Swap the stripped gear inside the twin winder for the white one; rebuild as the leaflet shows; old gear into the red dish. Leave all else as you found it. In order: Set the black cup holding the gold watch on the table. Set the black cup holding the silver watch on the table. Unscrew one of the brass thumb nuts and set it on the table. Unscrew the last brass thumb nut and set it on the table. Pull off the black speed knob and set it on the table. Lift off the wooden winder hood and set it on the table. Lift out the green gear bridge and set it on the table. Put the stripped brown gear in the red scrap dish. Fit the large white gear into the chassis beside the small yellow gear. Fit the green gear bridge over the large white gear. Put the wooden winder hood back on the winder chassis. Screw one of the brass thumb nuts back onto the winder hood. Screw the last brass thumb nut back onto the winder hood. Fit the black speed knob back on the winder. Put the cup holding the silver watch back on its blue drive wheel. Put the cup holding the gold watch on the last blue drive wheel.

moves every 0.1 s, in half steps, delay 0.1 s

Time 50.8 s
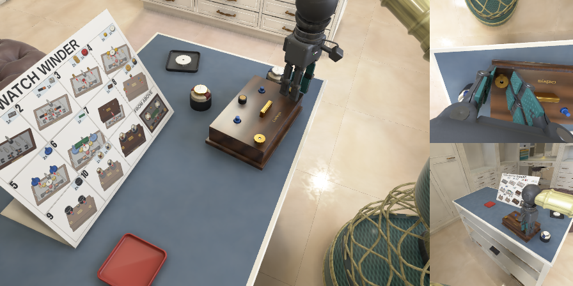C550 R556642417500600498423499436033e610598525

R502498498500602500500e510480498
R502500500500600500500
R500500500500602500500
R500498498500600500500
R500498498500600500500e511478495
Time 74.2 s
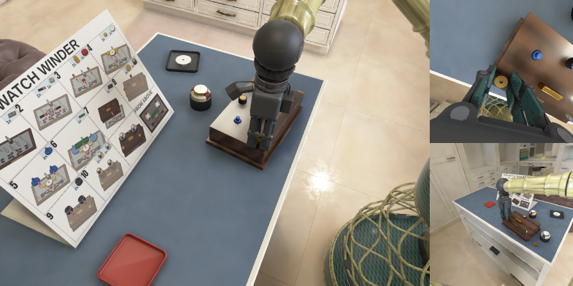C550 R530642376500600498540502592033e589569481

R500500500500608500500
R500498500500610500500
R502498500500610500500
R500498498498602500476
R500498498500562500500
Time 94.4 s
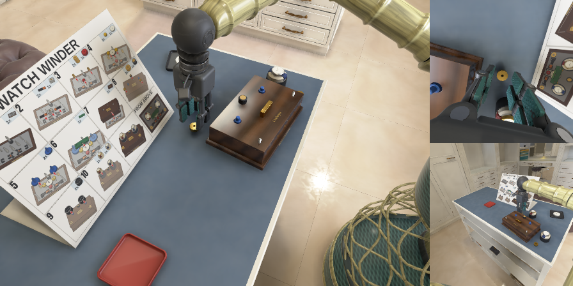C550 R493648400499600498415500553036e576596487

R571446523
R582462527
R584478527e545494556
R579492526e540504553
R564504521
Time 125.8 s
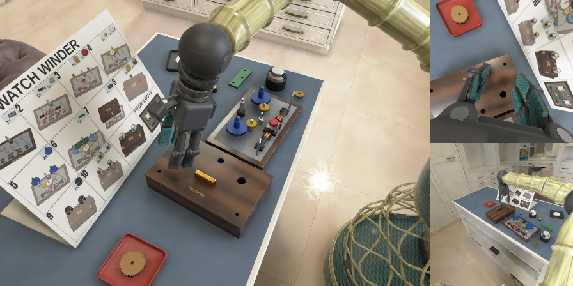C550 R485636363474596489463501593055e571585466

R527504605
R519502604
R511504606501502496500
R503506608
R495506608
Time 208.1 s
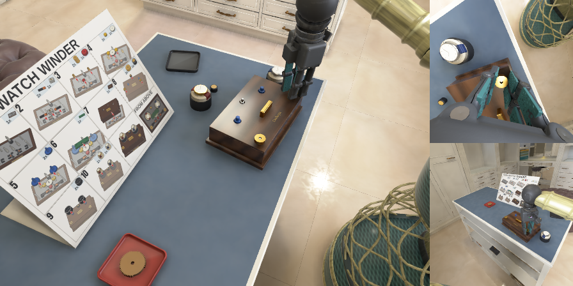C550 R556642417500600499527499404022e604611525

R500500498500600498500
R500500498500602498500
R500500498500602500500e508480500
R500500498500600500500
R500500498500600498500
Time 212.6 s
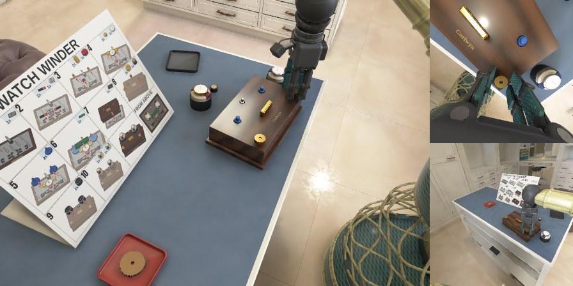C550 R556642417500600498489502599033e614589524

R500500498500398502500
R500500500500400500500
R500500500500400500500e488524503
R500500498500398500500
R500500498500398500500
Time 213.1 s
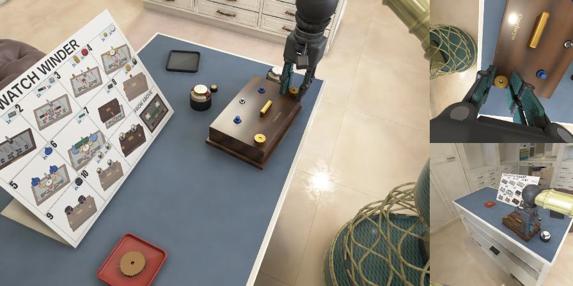C550 R556642417500600498412500547033e610596525

R502500498500398500500e488524501
R502500498500400502500
R500500500500400502500e488526501
R500498500502400500500
R500500498502400500500
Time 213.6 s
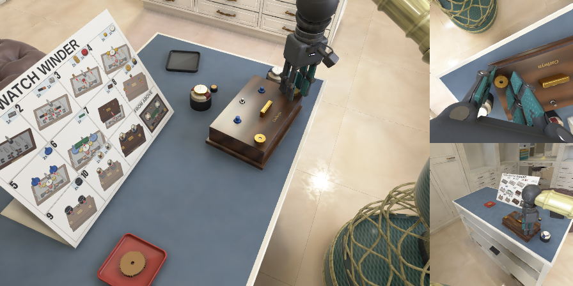C550 R556642417499600498412499453033e607603525

R500502498500398500500e490524500
R502500500500400500500
R500500500500398500500
R500498498500398500500e490524502
R500500498500398500500
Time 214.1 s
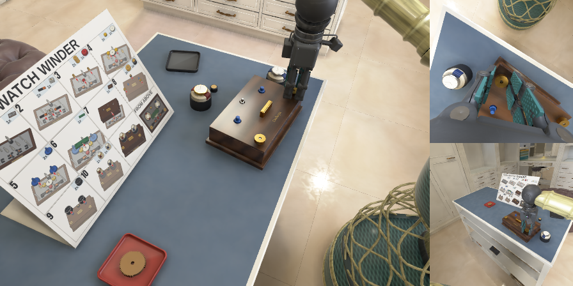C550 R556642417500600499490499401033e605608525

R500502500500400502500
R502500500500400502500e492524502
R502498500500404500476
R500500498500438500500
R500500498500478500500
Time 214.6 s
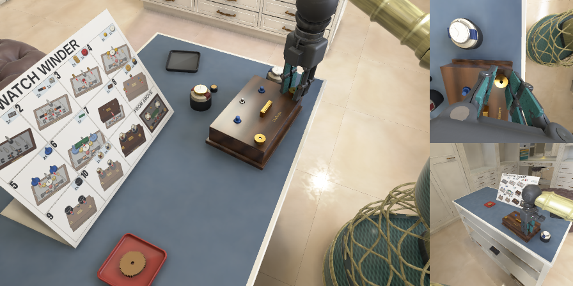C550 R556642417500600498573499431023e602614525

hold
R500500498500506500500
R500500498500540500500
R500500498502580500500e504486501
R500500498500598500500
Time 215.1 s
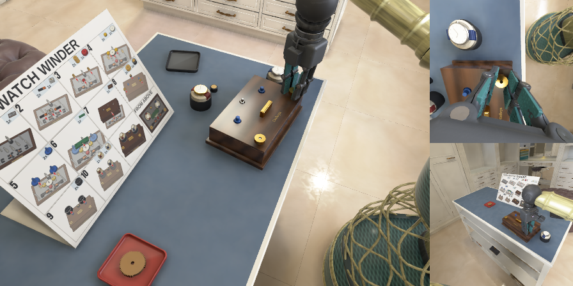C550 R556642417500600498560499420022e602614525

R500500498500600500500
R500500498500602500500e508480500
R500500498500602498500
R500500498500602498500
R500500498500602500500e508480500
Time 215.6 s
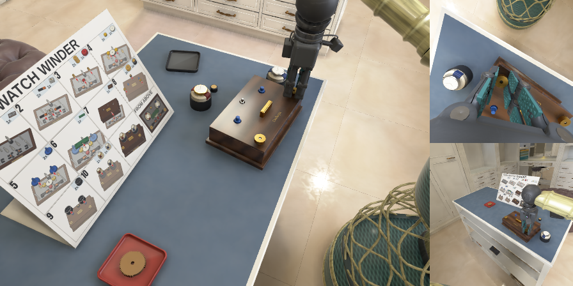C550 R556642417500600499468499405022e605608525

R500500498500600500500
R500500498500602500500
R500500498500600500500
R500500498500600500500e508484500
R500500498500600500500
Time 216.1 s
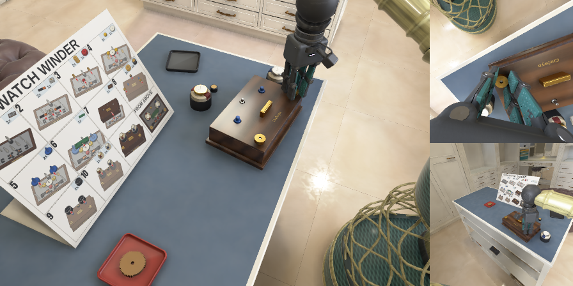C550 R556642417499600499404499473022e608602525

R500500498500602498500
R500500498500602500500
R500502500500602500500e510482500
R500502500500602500500
R500502500500602500500
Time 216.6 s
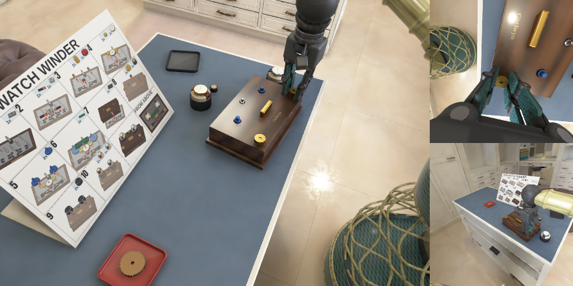C550 R556642417500600499424500565022e610596524

R500502500500602500500
R500502500500602500500e512480497
R500502500500600500500
R500502500500600500500
R500502500500602500500e511476495
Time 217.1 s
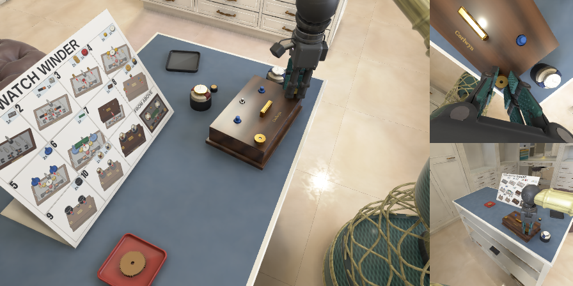C550 R556642417500600499511501599022e613589523

R500502500500602500500
R500502500498602500500
R500502500500602500500e513474493
R500502500500604500500
R500502500500606500500
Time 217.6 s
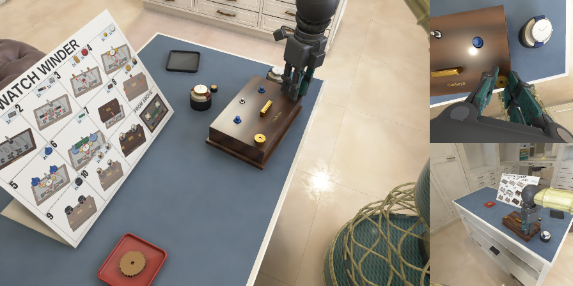C550 R556642417499600499589501546022e617581521

R500502500500606498500e516466488
R500502500500592498500
R500502500500550500500
R500502500500516500500
hold
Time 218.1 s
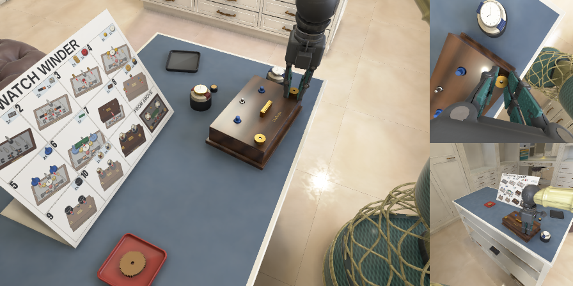C550 R556642417499600499597500474022e621573518

hold
R500502500500500500511
hold
hold
R500498498500498500500
R500498498500484500500
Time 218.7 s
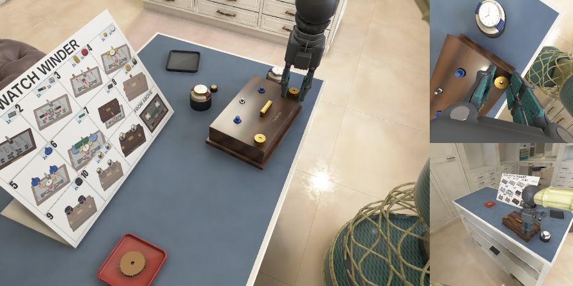C550 R556643417500600499596500473033e621573518

R500498498500446500500e488524509
R500500500500410500500
R500500502500396500500
R502500498500394502500e484534512
R502500498500396502500
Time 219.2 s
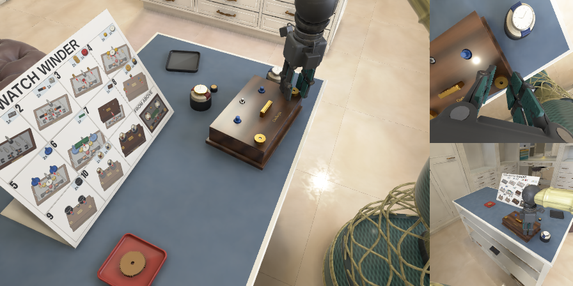C550 R556643417500600498595501532033e618579521

R500500500500398500500
R500500500500398500500e485530507
R500500498500398500500
R498500498500400500500
R500500498500400500500e487528505
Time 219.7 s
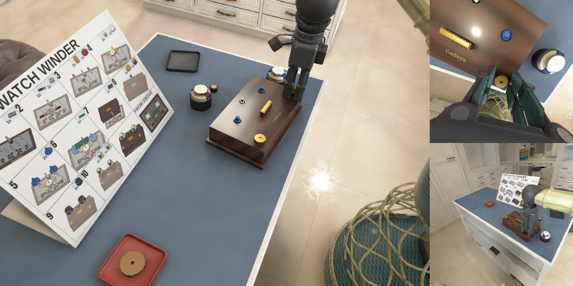C550 R556643417500600499525501597033e614587523

R502500500500398502500
R500500500500398502500
R500498498500400500500e486526503
R500500498500400500500
R500502500500400500500
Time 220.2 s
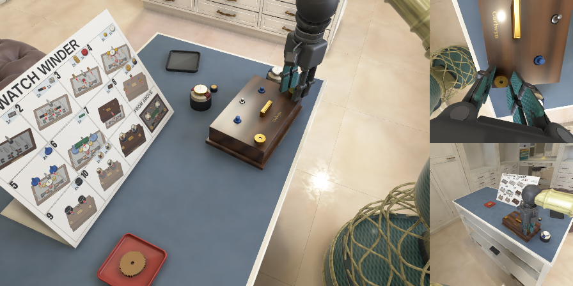C550 R556642417499600499434501575033e611594524

R502500500500398500500e488526503
R500500498500398500500
R500502498500400500500
R500500500500400502500e488524501
R500498500500398502500
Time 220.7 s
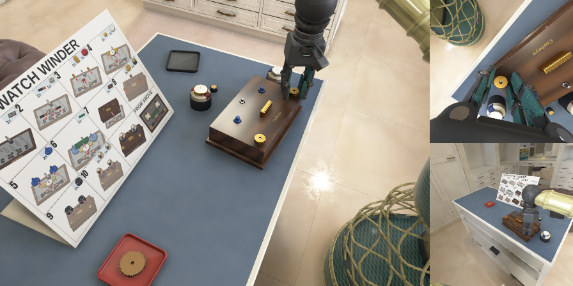C550 R556643417500600498401500488033e608601525

R500500500500398500500
R502500498502398500500e487524499
R502500498500400502500
R500500498500400500500
R500498500502400500500
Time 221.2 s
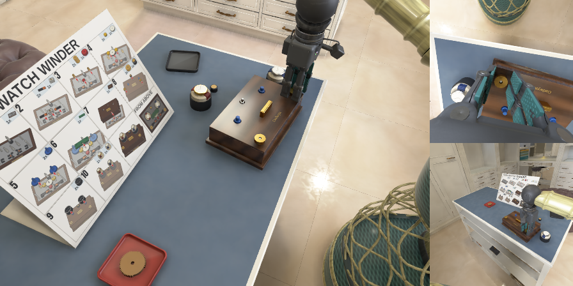C550 R556642417499600498455498411033e605607525

R500500498500400500500e487524499
R500502498500400500500
R500500500500398500500
R502498500500398502500e492524500
R502500500500422502476
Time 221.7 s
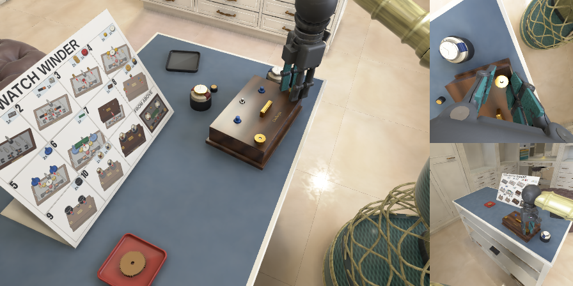C550 R556642417500600499548499412033e603613525

R500500500500462500500
hold
hold
hold
hold
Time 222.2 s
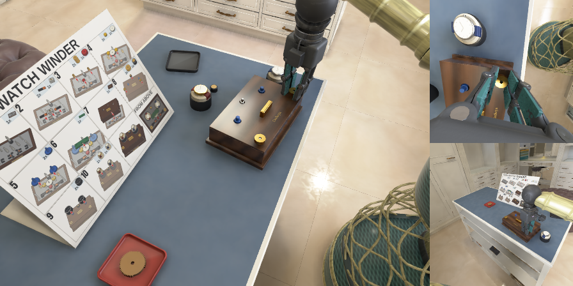C550 R556642418500600499576499435022e602615525

R500500498500524500500
R500500498500566500500
R500500498500592500500e506482499
R500500498500600500500
R500500498500602500500
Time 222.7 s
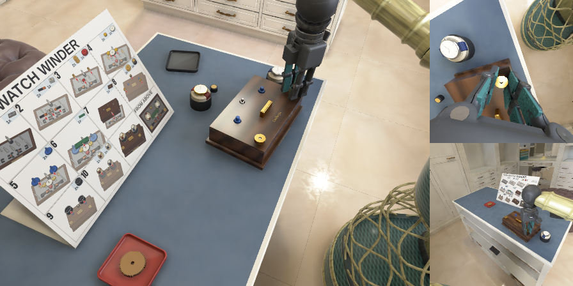C550 R556642417500600499533499406022e603613525

R500500498500602500500e508480500
R500500498500602498500
R500500498500600498500
R500500498500600500500e508482500
R500500498500600500500
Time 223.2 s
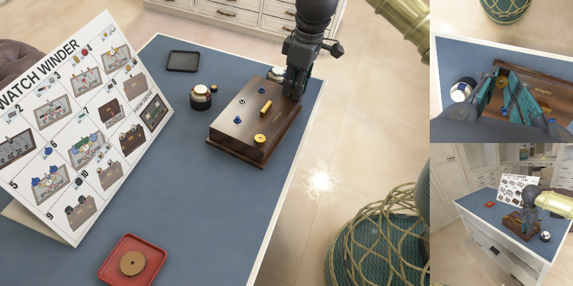C550 R556642417500600499441499420022e606606525

R500500498500602500500
R500500498500602500500
R500500498500600500500e508482498
R500500500500600500500
R500500500500602498500
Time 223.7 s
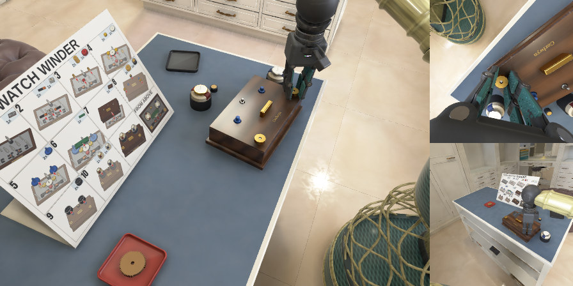C550 R556642417499600499400499504022e608600525

R500500500500602498500e510480498
R500500500500600500500
R500500500500602500500
R500500500500602498500e510478498
R500500500500600498500
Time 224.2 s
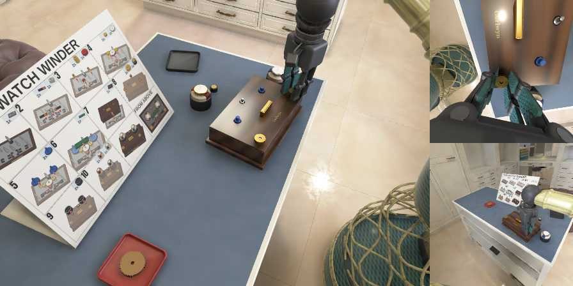C550 R556643417499600499448501585022e611594524

R500500500500602498500
R500500500500602500500e511476495
R500500500500602500500
R500500500500602500500
R500500500500600500500e513476495
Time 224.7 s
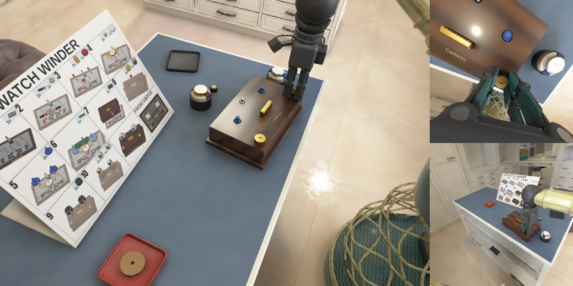C550 R556643417500600499541501591022e614587523

R500500500500602500500
R500500500500604500500
R500500500500604500500e515470493
R500500500500604500500
R500500500500602500500
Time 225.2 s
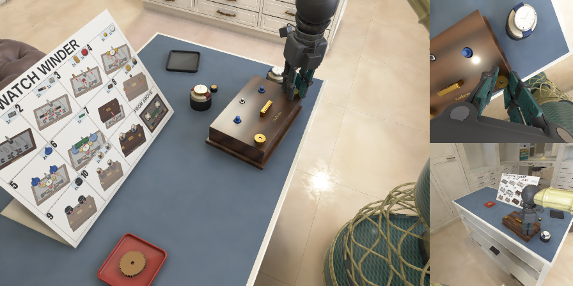C550 R556643417500600499599501515022e618579520

R500500500500570500500
R500500500500528500500
hold
hold
R500500500500500500511
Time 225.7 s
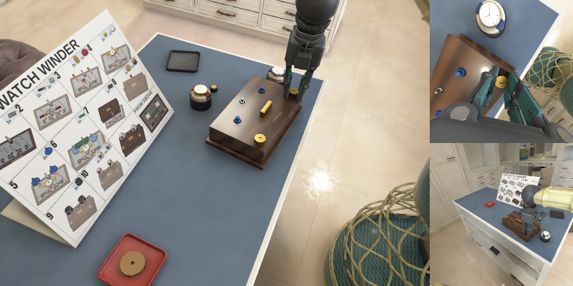C550 R556643417500600499597500474022e621573518

Re497508503
hold
R500500498
R502500498500482500500
R502500498500440500500
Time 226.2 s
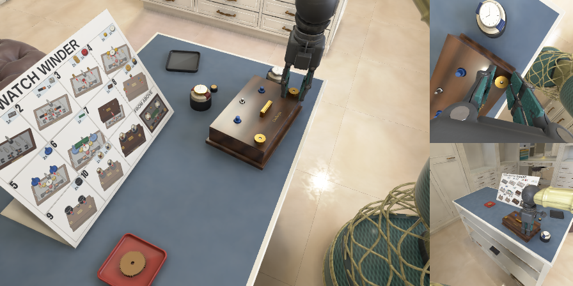C550 R556643417500600499597500476033e620574519

R500500500500408500500
R498500500500396500500e483538514
R500500498500394500500
R500500500500396500500
R500500500500398500500e486532509
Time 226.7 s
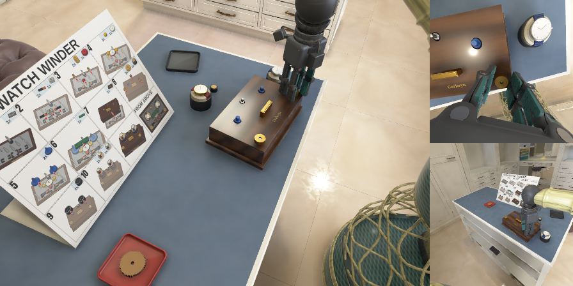C550 R556643417500600499580501561033e617581521

R500500500500400500500
R500502498500400500500
R502500498500400502500e487528507
R502498498500398502500
R500500500500398500500
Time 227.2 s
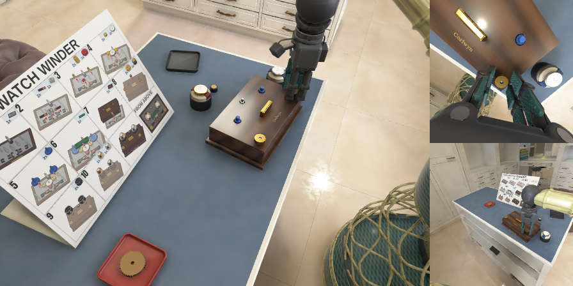C550 R556643417499600499495501600033e613589523

R500500500500398500500e489528505
R500500498500400500500
R500502500500400500500
R500500498500400500500e488526503
R500498498500398500500
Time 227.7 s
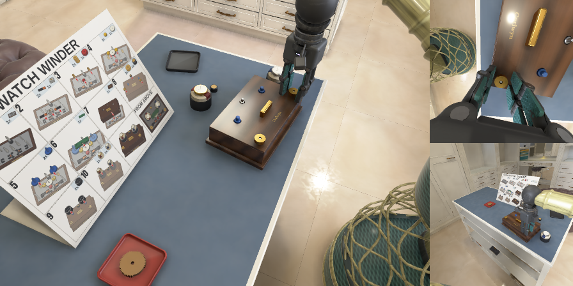C550 R556643417499600499414500552033e610596525

R500500500500398500500
R500500500500400500500e488524503
R502500498500400500500
R500500498500400502500
R500500498500398502500e490524500
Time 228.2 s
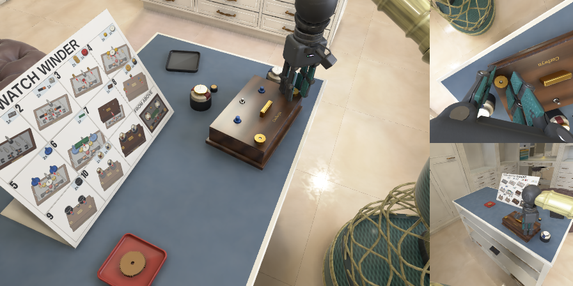C550 R556643417500600498409499458033e607603525

R502500500500398500500
R500500500502400500500
R500498498500398500500e487522499
R500500498500400500500
R500502500500400502500
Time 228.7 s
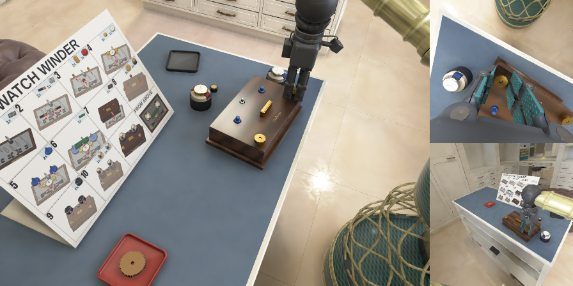C550 R556642417500600498484498401033e605609525

R502500500500400502500e489524496
R502498498500398500500
R500500498500398500476
R500500500500426500500
R500500500502468500500
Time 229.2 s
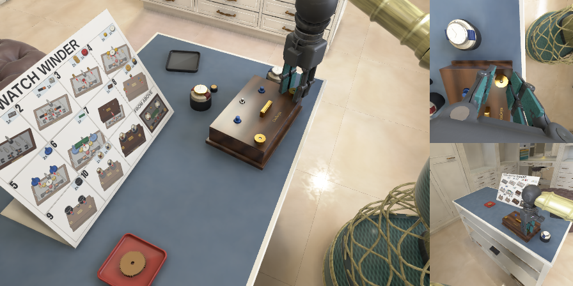C550 R556643417500600498571499429030e602614525

hold
hold
R500500500500528500500
R500500500500572500500e504492501
R500500500500598500500
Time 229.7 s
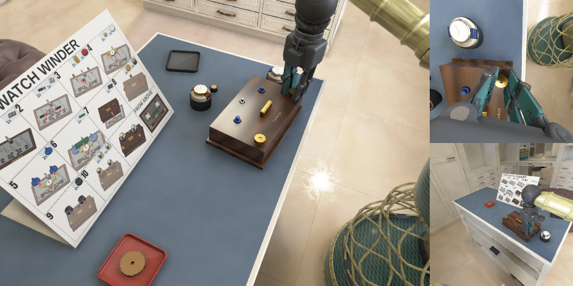C550 R556643417500600499564499423022e602614525

R500500500500602500500
R500500498500602500500e508480500
R500500498500604500500
R500500498500604500500
R500500498500604500500e508482500
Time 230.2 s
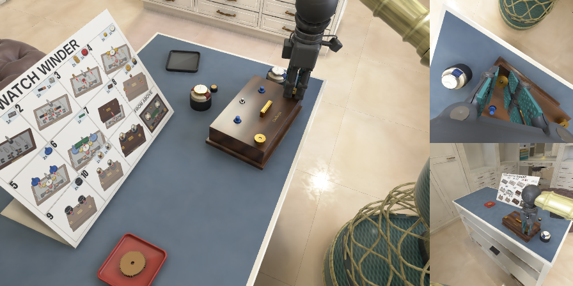C550 R556643417500600499471499404022e604609525

R500500498500602500500
R500500498500604500500
R500500498500604500500
R500500498500604498500e508482500
R500500498500604498500
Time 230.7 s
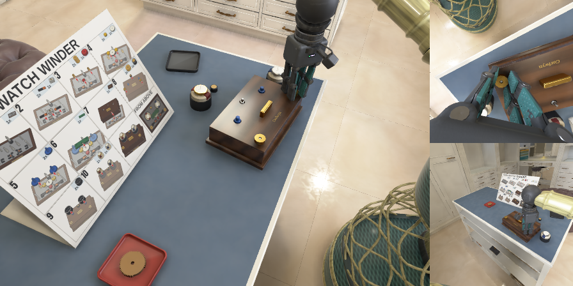C550 R556643417499600499404499472022e607602525

R500500498500602500500
R500500498500602500500
R500500498500602500500e508482498
R500500498500602500500
R500502498500602498500
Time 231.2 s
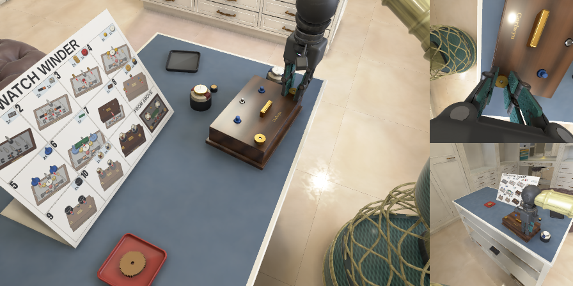C550 R556643417499600499424500565022e610597525

R500502498500604498500
R500502498500604500500e512478497
R500502498500604500500
R500502498498604500500
R500502498498604500500e511476495
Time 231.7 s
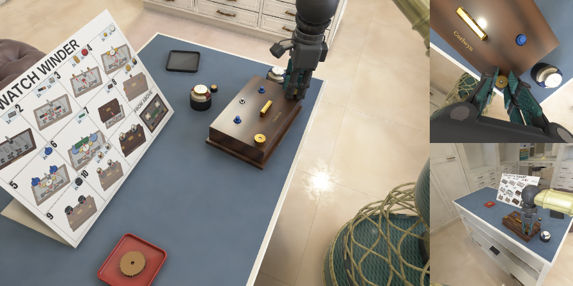C550 R556643417500600499513501599022e613589523

R500502498500602498500
R500502500500604498500
R500502500500604500500e515476495
R500502500500604500500
R500502500500598500500
